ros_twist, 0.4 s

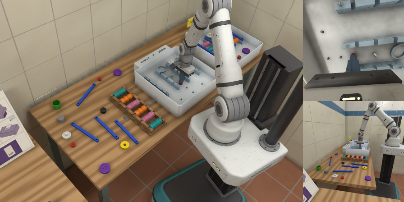R -41 -429 62, 0 1 -100, 20 -98 -1, 0. Base. Camera 796 485 1255, -38 -54 -75, -85 51 7

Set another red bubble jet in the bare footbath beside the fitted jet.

twist: {linear: {x: 0.091, y: 0.008, z: 0.156}, angular: {x: 0.00, y: 0.00, z: 0.00}}
gripper: {position: 0.038}
cmd_vel: {linear: {x: 0.000, y: 0.000}, angular: {z: 0.000}}
